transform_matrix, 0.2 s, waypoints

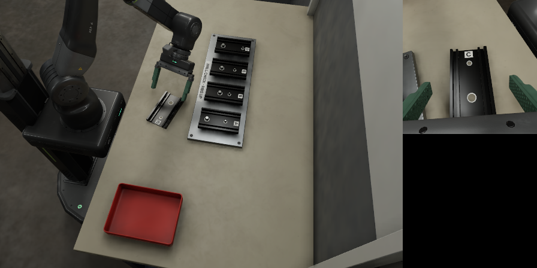R 368 96 74, -19 -65 -74, -96 28 1, 110. Base. Camera 599 -540 929, -9 49 -87, 98 18 0
matrix: -0.201 -0.961 -0.190 0.368 -0.712 0.277 -0.645 0.096 0.672 0.005 -0.740 0.074; gripper: 0.110
base: 0.000 0.000 0.000

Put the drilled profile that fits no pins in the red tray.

matrix: -0.201 -0.961 -0.189 0.366 -0.713 0.276 -0.645 0.089 0.672 0.005 -0.741 0.064
